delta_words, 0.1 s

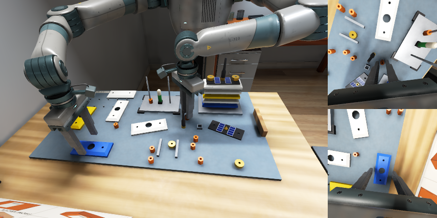R -296 426 366, 0 100 0, -14 0 -99, 73. L 51 440 492, 0 100 0, -45 0 89, 24. Base. Camera 1344, -6 64 76, 100 9 0

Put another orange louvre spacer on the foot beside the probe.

R right 0 L down 12 tipaway 0 B500500500
